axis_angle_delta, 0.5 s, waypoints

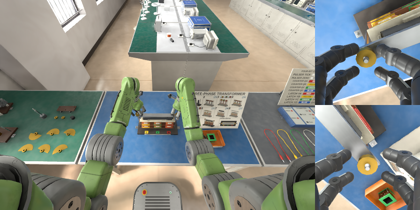R 544 -136 1025, 0 0 -100, 80 -60 0, 41, tips 18 -29 146, 18 28 147, -18 28 147, -18 -29 146. L 544 133 1026, 0 0 -100, -43 -90 0, 22, tips 19 19 147, 18 -19 147, -18 -19 147, -18 18 147. Base. Head 0 52. Camera 109 0 1680, 61 0 -79, 0 -100 0

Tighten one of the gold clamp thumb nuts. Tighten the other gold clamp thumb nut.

right position: -1.4 -5.7 1.8; rotation: -0.07 -0.02 1.00 3.8; gripper: 7.0; thumb: 0.0 -1.4 0.0; index: 0.0 1.5 0.0; middle: 0.0 1.5 0.0; ring: 0.0 -1.5 0.0
left position: -0.7 3.1 3.0; rotation: 0.00 -0.01 1.00 9.8; gripper: 7.0; thumb: 0.0 2.4 0.0; index: 0.0 -2.4 0.0; middle: 0.0 -2.3 0.0; ring: 0.0 2.4 0.0
base: 0.0 0.0 0.0
